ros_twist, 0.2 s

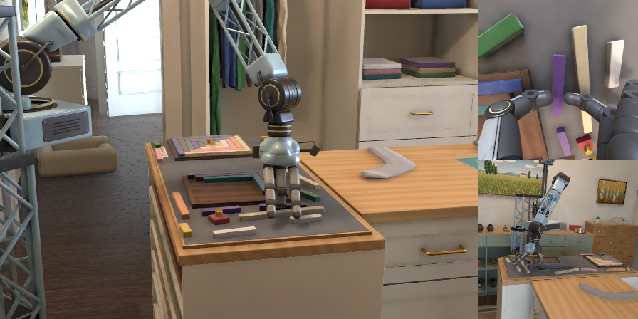R 404 -546 23, -6 -5 -100, -75 -66 7, 17, tips 0 -21 157, 30 122 159, 0 20 160, -30 125 157. Base. Camera -916 -1480 575, 75 60 -26, 63 -78 0

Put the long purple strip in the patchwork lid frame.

twist: {linear: {x: 0.000, y: 0.000, z: 0.000}, angular: {x: 0.00, y: 0.00, z: 0.00}}
gripper: {position: 0.009}
thumb: {thumb_x: 0.000, thumb_y: 0.023, thumb_z: 0.002}
index: {index_x: 0.000, index_y: 0.000, index_z: 0.000}
middle: {middle_x: 0.000, middle_y: -0.022, middle_z: 0.000}
ring: {ring_x: 0.000, ring_y: 0.000, ring_z: 0.000}
cmd_vel: {linear: {x: 0.000, y: 0.000}, angular: {z: 0.00}}
